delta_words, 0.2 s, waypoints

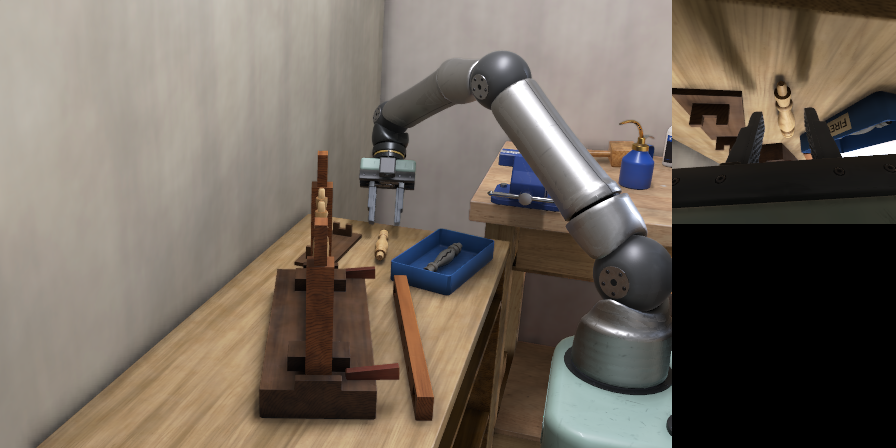R 108 526 1470, -7 76 -65, 99 0 -11, 40. Base. Camera 568, 1 34 94, 100 -2 0

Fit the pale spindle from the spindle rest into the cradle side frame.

R left 2 down 20 near 14 tipaway 0 B500500500
